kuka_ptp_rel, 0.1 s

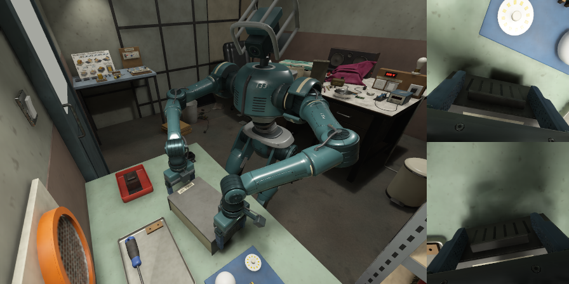R joints 87 3 -102 60 -87 77 -33, 537 12 55, 0 1 -100, -100 0 0, 92. L joints 92 44 -109 80 -86 73 125, 535 280 56, 0 1 -100, 100 0 0, 92. Torso joints 372. Base. Camera 812 517 662, -55 -62 -56, -73 68 -3

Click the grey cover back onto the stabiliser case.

R: PTP_REL {A1 0.94, A2 0.26, A3 0.46, A4 0.55, A5 0.48, A6 0.86, A7 0.18}
L: PTP_REL {A1 1.07, A2 0.44, A3 0.41, A4 0.67, A5 0.36, A6 1.23, A7 0.12}
